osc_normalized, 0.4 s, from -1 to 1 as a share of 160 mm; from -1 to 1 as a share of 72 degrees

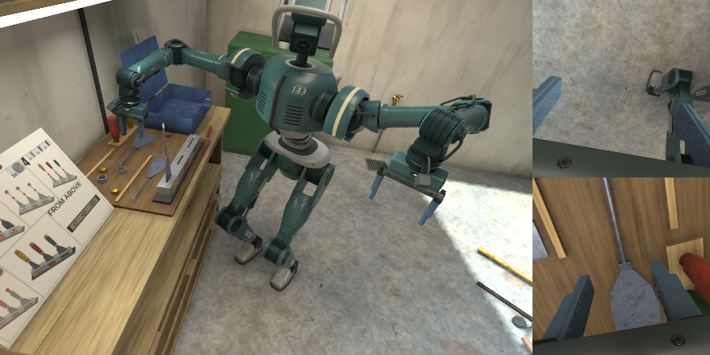R 395 -453 860, 5 -6 -100, 49 -87 8, 56. L 310 471 1043, 0 0 -100, 0 -100 0, 110. Base. Camera 937 474 1481, -68 -40 -61, -59 80 13

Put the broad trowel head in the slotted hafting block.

[0.007, -0.010, -0.094, -0.007, 0.006, -0.010, -0.02, 0.000, 0.000, 0.000, 0.000, 0.000, 0.000, -1.00, 0.000, 0.000, 0.000]
